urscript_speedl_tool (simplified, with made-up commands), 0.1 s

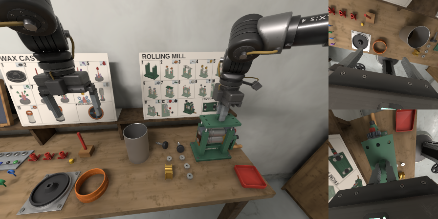R 223 276 401, 0 100 0, 9 0 -100, 16. L -268 206 322, 0 100 0, 100 0 10, 110. Base. Camera 498, 0 52 85, 100 0 0

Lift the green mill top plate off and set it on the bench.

right: speedl(in_tool([-0.047, 0.189, -0.037, 0.00, 0.00, 0.00]), a=5)
right: rq_move(254)
left: speedl(in_tool([0.000, 0.000, 0.000, 0.00, 0.00, 0.00]), a=5)
left: rq_move(0)
set_base([0.000, 0.000, 0.00])
